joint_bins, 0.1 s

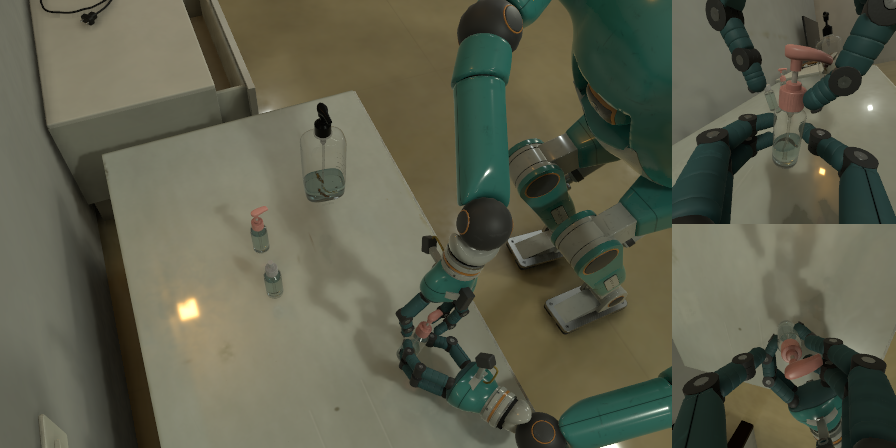R joints 148 0 -115 48 -70 59 74, 601 227 552, 31 7 -95, -95 -5 -31, 40, tips 0 -28 145, 12 30 146, -12 28 146. L joints 46 50 -5 79 138 -54 -27, 614 233 501, 47 -88 -7, -85 -43 -31, 23, tips 0 24 146, 12 -16 144, -12 -16 144. Torso joints 133. Camera 886 600 1455, -20 -55 -81, -94 35 0

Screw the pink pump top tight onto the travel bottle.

133 131 129 136 128 129 132 121 128 128 128 128 126 128 128 126 129 128 128 128 128 128 128 128 17 128 128 128 128 128 128 128 128 128 128
